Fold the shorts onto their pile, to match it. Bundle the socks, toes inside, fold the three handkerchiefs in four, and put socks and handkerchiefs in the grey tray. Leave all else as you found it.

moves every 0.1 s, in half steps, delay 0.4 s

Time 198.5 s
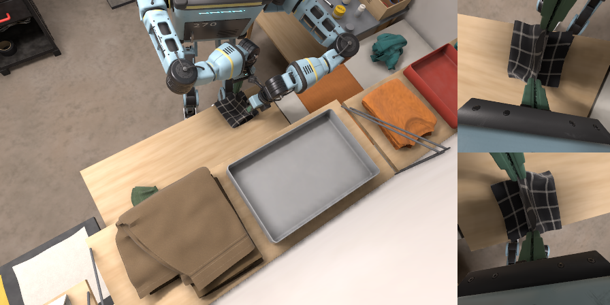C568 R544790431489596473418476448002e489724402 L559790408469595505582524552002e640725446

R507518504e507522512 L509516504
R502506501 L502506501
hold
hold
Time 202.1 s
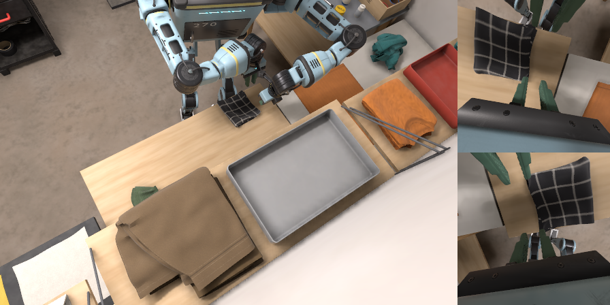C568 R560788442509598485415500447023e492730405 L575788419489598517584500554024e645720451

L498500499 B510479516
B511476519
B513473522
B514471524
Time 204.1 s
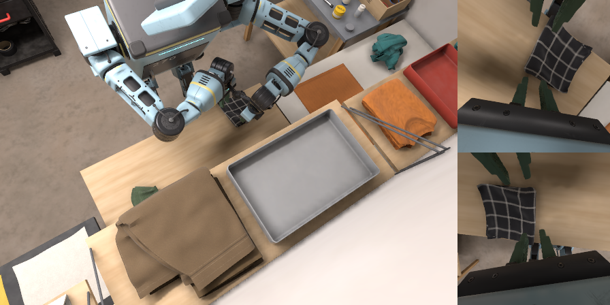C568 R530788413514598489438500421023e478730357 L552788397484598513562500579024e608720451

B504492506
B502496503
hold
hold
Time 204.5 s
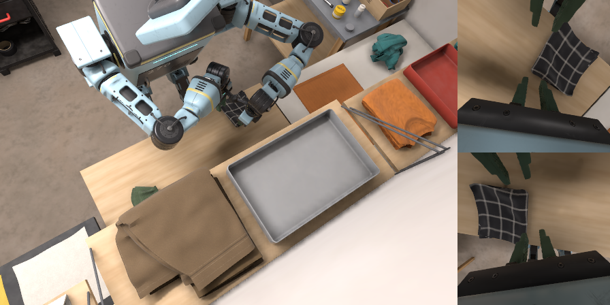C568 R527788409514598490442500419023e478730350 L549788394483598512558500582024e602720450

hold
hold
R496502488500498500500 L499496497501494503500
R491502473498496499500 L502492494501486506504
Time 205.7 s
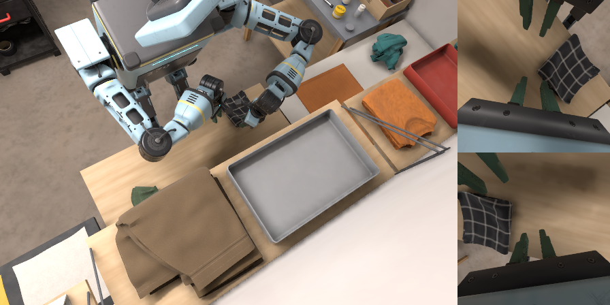C568 R522789394517598490448500414023e469729339 L550785391471595508534503594033e602720453

R492504432498492499500 L501486491503468514500
R493506431499492497500 L499486490502468511503
R495506427499492497500 L500488493502468511500e503492521
R495506427498492499500 L499488494501470513500
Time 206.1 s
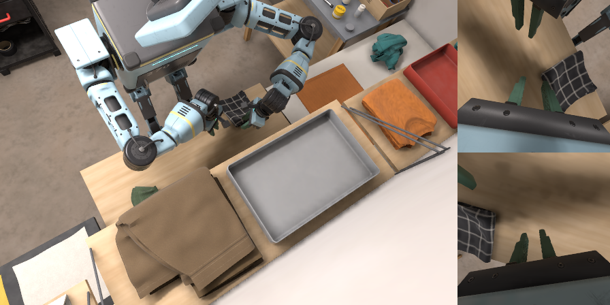C568 R520790379519598490454500411023e458726330 L550782388461592501510503599037e603721457

R495506427498492499500 L496486495497472515500
R498506427498494499500 L497486493491472518500
R500504423498494499500e465488487 L495486492488474518500
R501504422500494500500e470486488 L493486493486474517500
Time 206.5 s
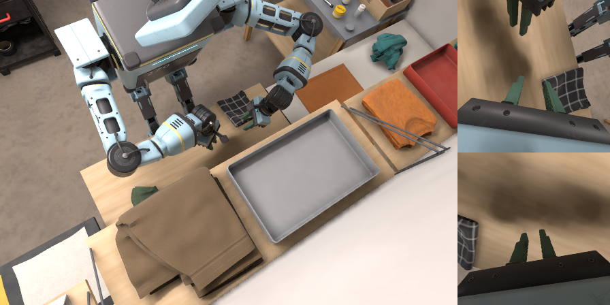C568 R519791364522597491460500409023e447724324 L550779386453588492485501599040e603720461

R500504419500496500500e471492490 L489486491486474517500
R500506419500496500500e476496494 L489486488486474517503
R504504417500494500500e483494496 L487486487485474519500
R505506412500494500500e488498497 L486486488487474520500
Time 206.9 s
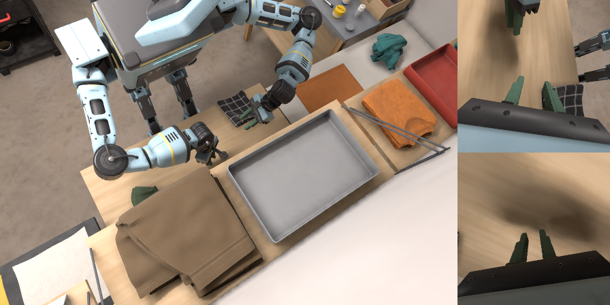C568 R518792347523597491465499406023e439722320 L549776385445580475464504593040e603720469

R506506413498496499500e494500498 L486486488488474518500
R508506412497496501500 L484488487486474517500
R508504407497494501500 L483486486486474517500
R510506408500494500500 L483486486486474517500
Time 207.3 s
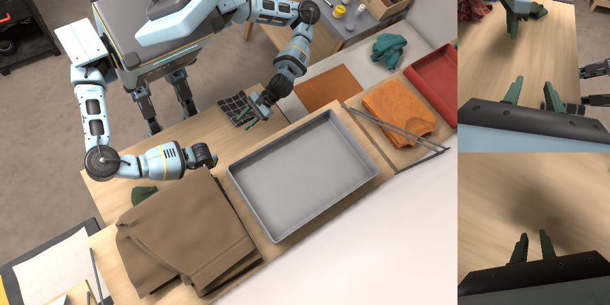C568 R519793328523597492469500405023e433721319 L546773382442569456445508583043e603721477

R511506407500494500500 L483486486486474517500
R512504408498494499500 L482488488486476517500
R513502415498496499500 L482488488486478517500
R511504421497496501500 L480488490489480517500
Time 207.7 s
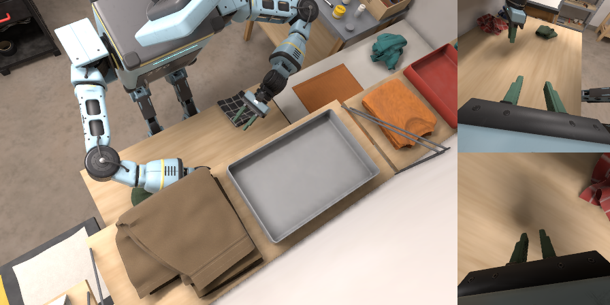C568 R521795308523597492472499404023e433722319 L543770379445556438429507570043e602722483

R513504429497496501500 L484490492491482513500
R512502441 L490494493493484510500
R507502459498498499500 L494494494495488508500
R503500481
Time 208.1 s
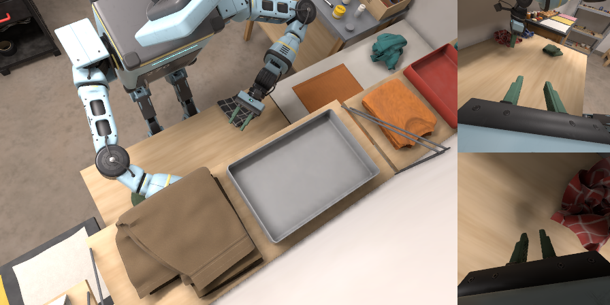C568 R523796289523597493476499403023e440724321 L538767376451542424417503555043e601725485

hold
hold
hold
R500500500
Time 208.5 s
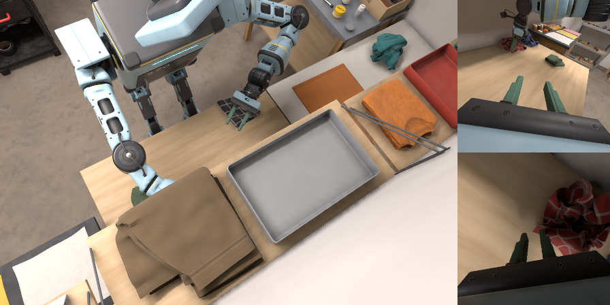C568 R525796278524597493478499402023e451727326 L536766375456534417411499547043e597736487

hold
R500500500 L502500501
hold
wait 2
R508516505500500493504
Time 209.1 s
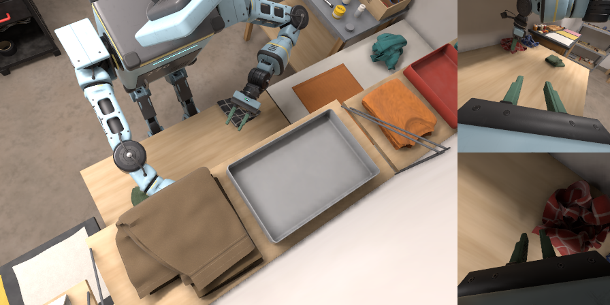C568 R525796277524597493478498402023e452727326 L536766375456534417411500546043e597736488

R512532510497500486500
R507536504e488516500
R501530498e507510507
R501520491
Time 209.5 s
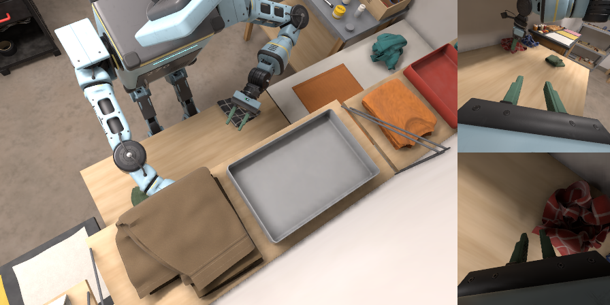C568 R526796277524597493478498402023e452727326 L537766375456534417411500546043e597736488

R498514489
R498510492
R499510497
hold
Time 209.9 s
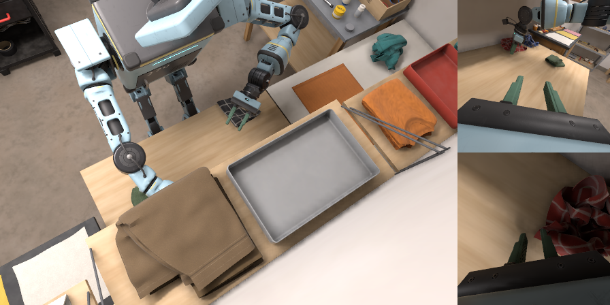C568 R527804278529595492478498402027e450730326 L536766375456534417411500546043e597736488

R498506499500500500493
R498508496
R498508496500500500493
R496508495
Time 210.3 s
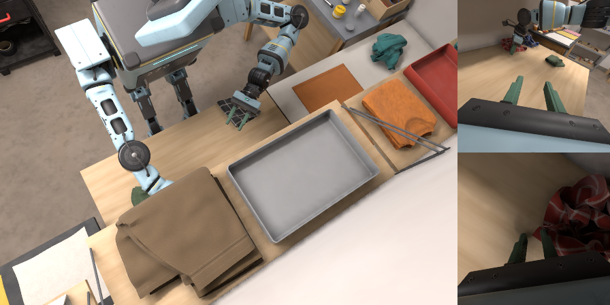C568 R527805276530595492478498402027e454732329 L536765375456534417411500546043e597736488

R496508495502500501495
R495508492
R497508493502500501495
R495508492500500500500
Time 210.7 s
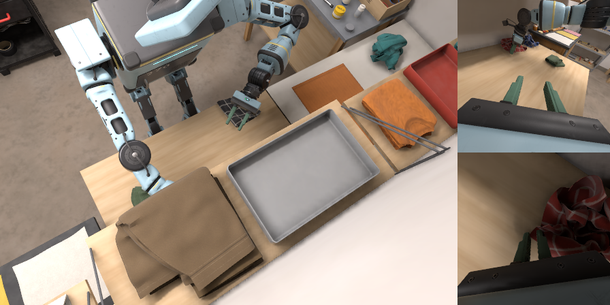C568 R527805276530595491478498402013e454732329 L536766375456534417411500546043e597736488

R498508496
hold
R497508498
hold
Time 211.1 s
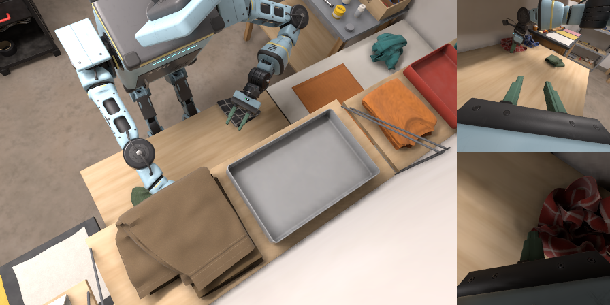C568 R526805274530595492478498402000e457732331 L536766375456534417411500546043e597736488

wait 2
R498506506
R496506517
R495506530
R495506537
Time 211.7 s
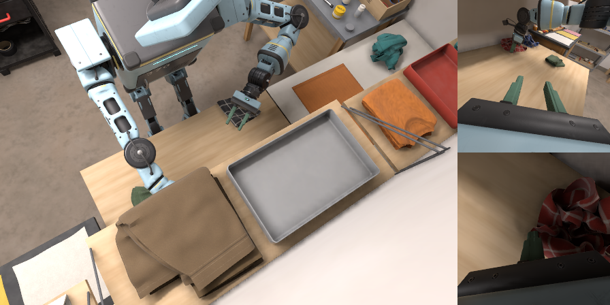C568 R526805274530595492478498402000e458732331 L536765375456534417411500546043e597736488

R495506544
R497506546
R494508542
R494508534
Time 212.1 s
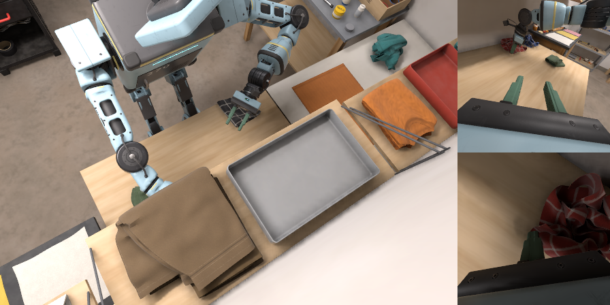C568 R526805277530595491478498402000e451732327 L536766375456534417411500546043e597736488

R495508526e489494495
R497506519503500502500
R496494514506498506500
R496482507507496512514
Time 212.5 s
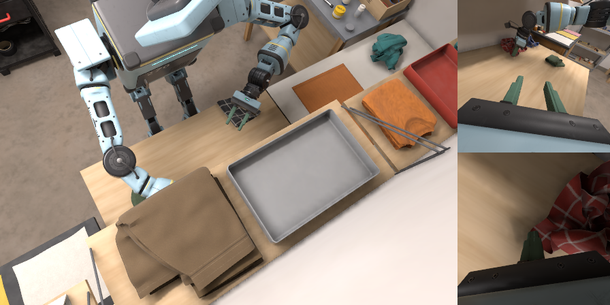C568 R525805285530595491478498402000e442731323 L536765375456534417411500546043e597736488

R496472502507494519500
R496472502505492525527
R496474502505490529500
R495480504505492529500
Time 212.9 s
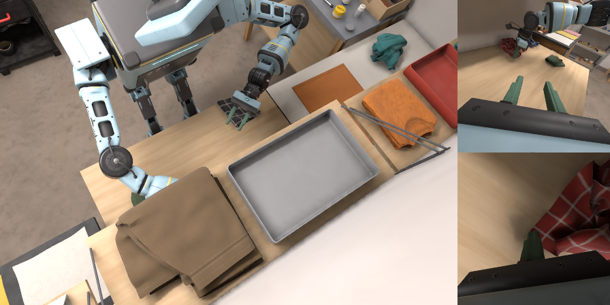C568 R524805290528596493479499402000e441729322 L536766375456534417411500546043e597736488

R498490503502496518500
hold
hold
hold
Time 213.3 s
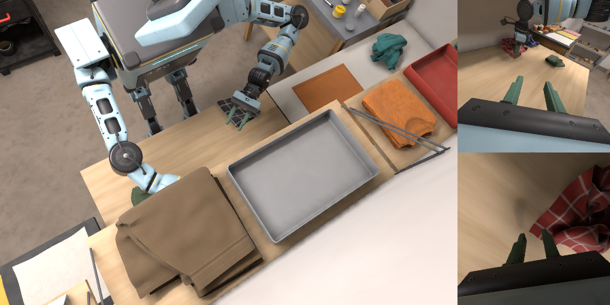C568 R523799290511599498485500401031e451725325 L536765375456534417411500546043e597736488

hold
R506520499498510499500
R510538499497520501500
R507538500497516501500
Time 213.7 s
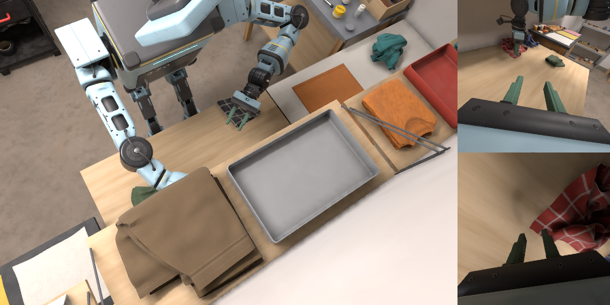C568 R523797291503600499486500401031e456725328 L536766375456534417411500546043e597736488

R503528499
R501518498
R500512500
hold
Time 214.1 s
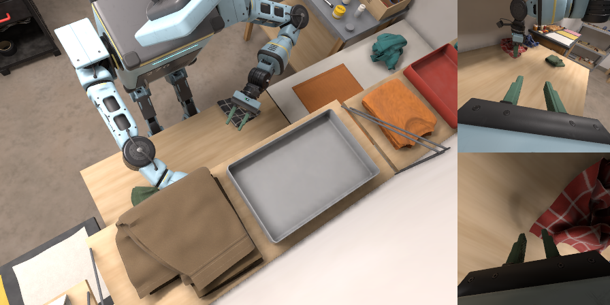C568 R524802290503600498479499402031e459727330 L536766375456534417411500546043e597736488

R498504499500500500492
R498504496
R499504494502500501490
R497504493502500501490
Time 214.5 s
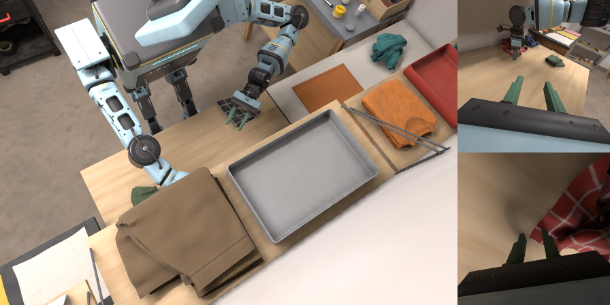C568 R525806290503600497476498403031e461730332 L536765375456534417411500546043e597736488

R499504494500500500494
R497504491
R498504492500500500495
R498506492
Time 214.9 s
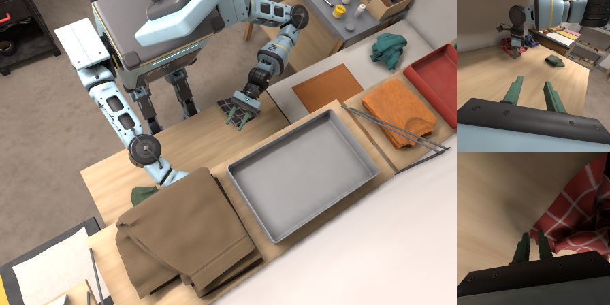C568 R524806289503600497476498403014e462730333 L536765375456534417411500546043e597736488

R499506494
R498506496
hold
hold
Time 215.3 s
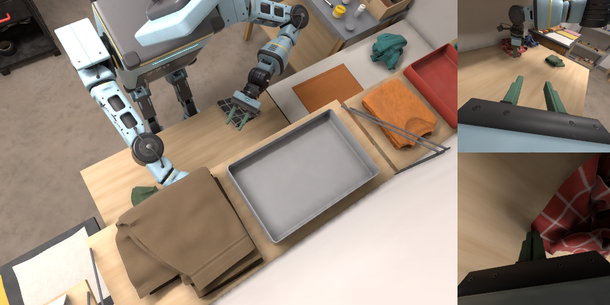C568 R524806288503600497476498403002e464730335 L536766375456534417411500546043e597736488

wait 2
R499496502
R500484507
R502468516501498498500
R504460527501494496500e452468459
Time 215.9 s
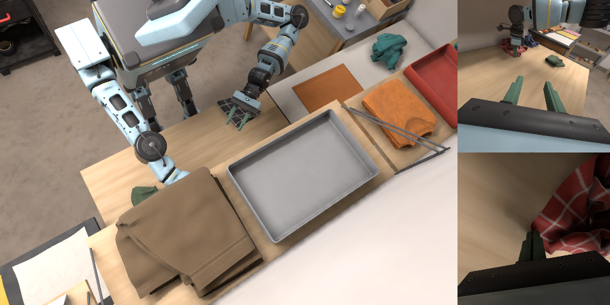C568 R524806287503600497476498403002e465730336 L536766375456534417411500546043e597736488

R503460533502490494500
R500466536503488492500
R501474534503488492500
R501484524502492494500
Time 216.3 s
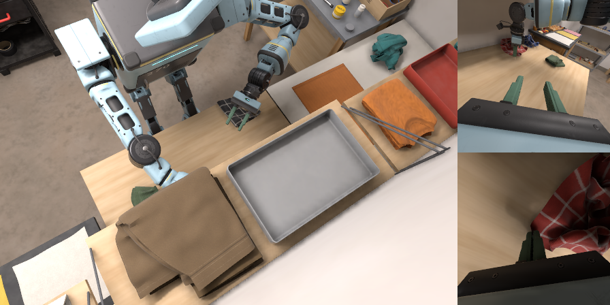C568 R524802289503600497477498403002e460728331 L537766375456534417411500546043e597736488

R501494513
hold
hold
R500500500500498500500
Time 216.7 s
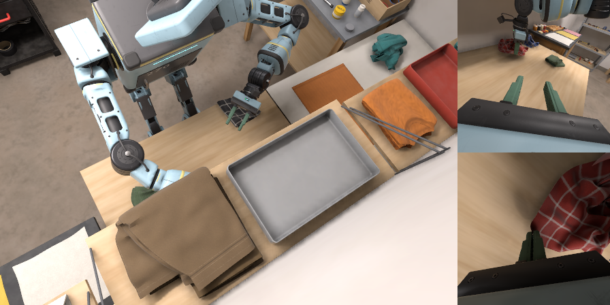C568 R525795296509600498485499401002e450722324 L536765375456534417411500547043e597736488

hold
hold
hold
hold
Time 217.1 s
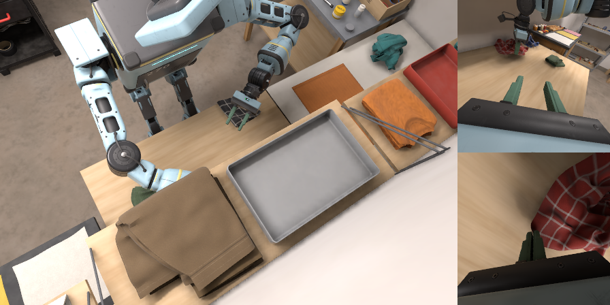C568 R525794298510599499486500401002e448722323 L537766375456534417411500546043e597736488

B495500500
B484500499
B469500498
L496496507498500499500 B455500498
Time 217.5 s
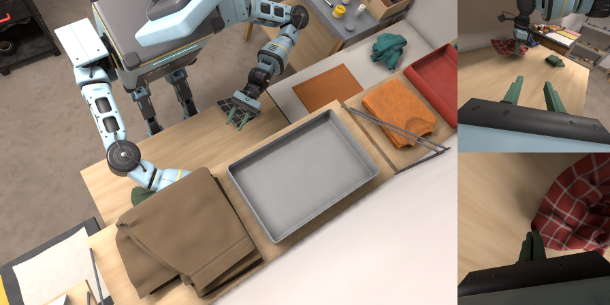C568 R525794298510599499487500401002e448722323 L537766375456534417411500546043e597736488

R496494507 B447500497
B445500497
B449500497
B457500498
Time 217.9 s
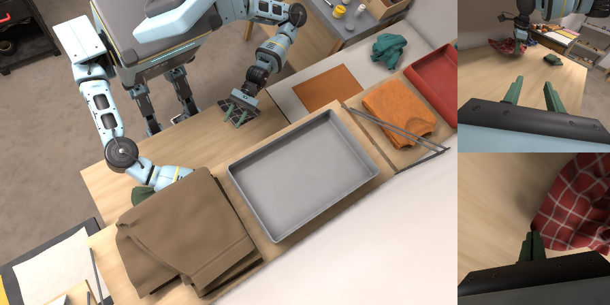C568 R521794302510599499487500401002e444722329 L533766379456535417412499547043e593736493

B470500498
B484500499
hold
hold
